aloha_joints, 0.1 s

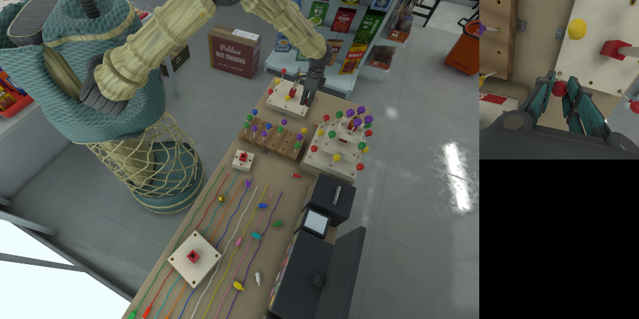R joints 131 -1 14 85 -16 -46 52, 855 -99 939, 4 -3 -100, 52 85 0, 24. Torso joints 603. Base. Camera 456 -845 1704, 6 51 -86, 100 -9 2
[2.289, -0.011, 0.241, 1.482, -0.287, -0.809, 0.910, 0.21, 0.603, 0.000, 0.000, 0.000]

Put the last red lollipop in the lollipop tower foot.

[2.283, -0.011, 0.239, 1.484, -0.287, -0.801, 0.910, 0.17, 0.603, 0.000, 0.000, 0.000]
